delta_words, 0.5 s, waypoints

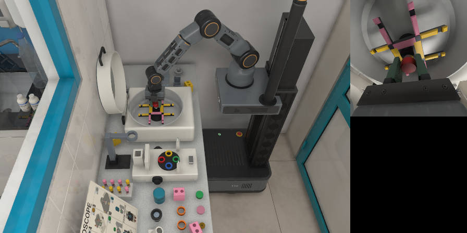R -106 1095 1068, 0 100 -2, 99 0 -11, 32. Base. Camera 1228, 0 75 67, 100 0 0

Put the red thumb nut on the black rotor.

R left 1 down 1 cw 48 close 32 B500500500
